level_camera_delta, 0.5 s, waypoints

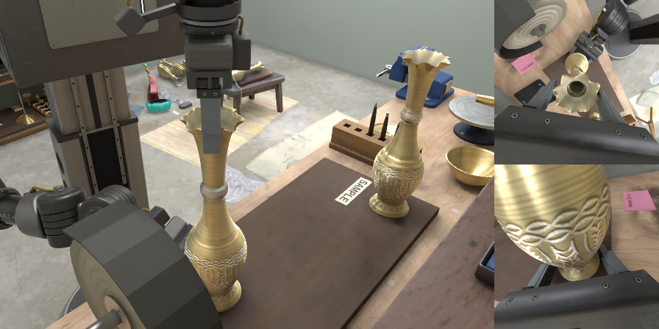R -40 561 484, 83 45 -32, -36 0 -93, 76. L -38 269 483, 0 100 0, -5 0 100, 74. Camera 596, 1 56 83, 100 -2 0

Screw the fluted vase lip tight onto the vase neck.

R501500500500499500490 L501500500500509500496
